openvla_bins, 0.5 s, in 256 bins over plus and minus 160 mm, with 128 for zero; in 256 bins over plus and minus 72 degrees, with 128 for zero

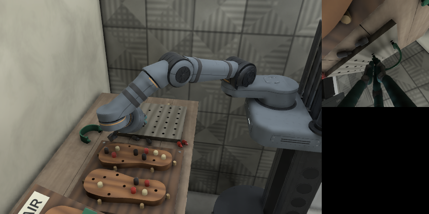R -71 51 1043, 24 8 97, -97 1 24, 9. Camera 648, 0 -84 -54

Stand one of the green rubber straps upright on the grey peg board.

128 136 133 128 128 128 0
